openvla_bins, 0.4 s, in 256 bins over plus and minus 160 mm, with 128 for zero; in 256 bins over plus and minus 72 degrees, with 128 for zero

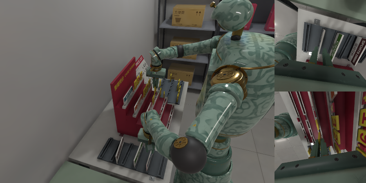R 116 -36 1076, 3 82 58, -94 -16 29, 5. L 65 291 843, 3 82 58, -94 -16 29, 16. Base. Camera 824, -3 -81 -58

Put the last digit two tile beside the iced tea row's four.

128 134 131 128 128 128 0 128 128 128 128 128 128 37 128 128 128
